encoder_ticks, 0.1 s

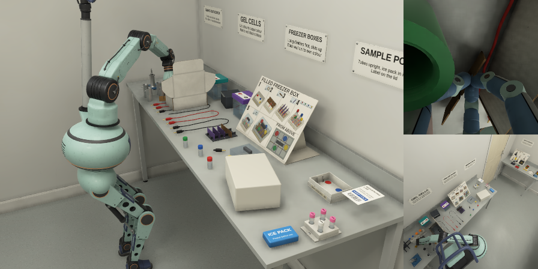R joints -44 51 66 -19 75 158, 429 354 35, -5 -35 -94, -26 -90 35, 0, tips 0 -8 147, 6 4 146, -5 4 146. Torso joints 259. Base. Camera -243 -1789 813, 34 84 -43, 92 -39 -4
1552,2626,2794,1831,2903,3843,0,0,-8,147,6,4,146,-5,4,146,259,0,0,2048

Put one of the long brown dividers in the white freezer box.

1552,2625,2794,1832,2904,3843,22,0,13,133,-20,-12,125,18,-11,125,259,0,0,2048
